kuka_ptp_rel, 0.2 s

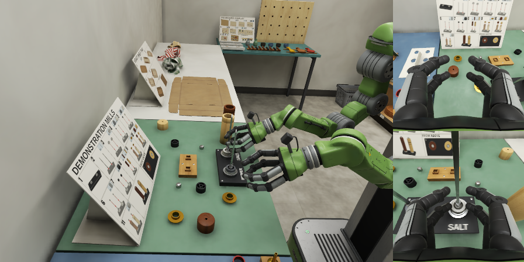R joints -21 -14 57 72 -3 -69 132, 662 -58 886, 86 -1 -51, -1 -100 1, 28, tips 18 -22 147, 18 22 146, -18 22 147, -18 -22 147. L joints 15 -23 84 63 42 -75 91, 666 270 1008, 89 -10 -45, -11 -99 0, 34, tips 18 25 147, 18 -25 146, -18 -25 147, -18 25 146. Torso joints 600. Base. Camera 845 821 1480, -4 -85 -52, -100 2 5

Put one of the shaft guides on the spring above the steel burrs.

R: PTP_REL {A1 -0.39, A2 -4.55, A3 3.47, A4 4.64, A5 1.81, A6 -4.22, A7 0.27}
R: GRIP(27.7)
L: PTP_REL {A1 -0.79, A2 3.92, A3 -3.06, A4 -3.90, A5 3.85, A6 0.69, A7 -4.83}
L: GRIP(50.7)
L: SET_thumb({thumb_x 0.0, thumb_y 2.8, thumb_z 0.0})
L: SET_index({index_x 0.0, index_y -3.0, index_z 0.0})
L: SET_middle({middle_x 0.0, middle_y -3.0, middle_z 0.0})
L: SET_ring({ring_x 0.0, ring_y 3.1, ring_z 0.0})
